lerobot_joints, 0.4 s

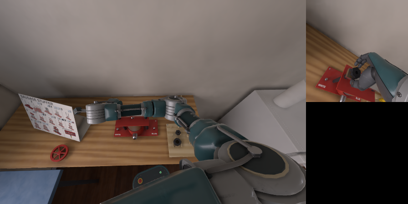R joints 50 9 -77 101 12 -110 95, 487 79 277, 2 -3 -100, 92 -39 3, 45, tips 14 16 124, 24 77 125, 6 77 125, -10 40 61, -22 40 56. Torso joints 899. Base. Camera 121 -25 839, 53 -19 -83, -33 -94 0
{"j1.pos": 50.5, "j2.pos": 9.2, "j3.pos": -76.6, "j4.pos": 101.2, "j5.pos": 12.4, "j6.pos": -109.7, "j7.pos": 94.5, "grip.pos": 47, "thumb_x.pos": 14.2, "thumb_y.pos": 16.1, "thumb_z.pos": 124.1, "index_x.pos": 23.9, "index_y.pos": 76.5, "index_z.pos": 124.9, "middle_x.pos": 5.9, "middle_y.pos": 76.7, "middle_z.pos": 125.3, "ring_x.pos": -9.6, "ring_y.pos": 40.1, "ring_z.pos": 61.4, "little_x.pos": -21.6, "little_y.pos": 39.8, "little_z.pos": 56.0, "t1.pos": 899.4, "forward.pos": 0.0, "left.pos": 0.0, "turn_left.pos": 0.0}

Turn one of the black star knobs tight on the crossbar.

{"j1.pos": 54.3, "j2.pos": 21.0, "j3.pos": -80.2, "j4.pos": 109.4, "j5.pos": 20.1, "j6.pos": -85.0, "j7.pos": 71.1, "grip.pos": 48, "thumb_x.pos": 14.5, "thumb_y.pos": 15.9, "thumb_z.pos": 124.1, "index_x.pos": 23.9, "index_y.pos": 76.8, "index_z.pos": 124.9, "middle_x.pos": 5.8, "middle_y.pos": 76.8, "middle_z.pos": 125.3, "ring_x.pos": -9.6, "ring_y.pos": 40.1, "ring_z.pos": 65.4, "little_x.pos": -21.6, "little_y.pos": 39.7, "little_z.pos": 58.0, "t1.pos": 898.8, "forward.pos": -0.1, "left.pos": 0.0, "turn_left.pos": 0.0}
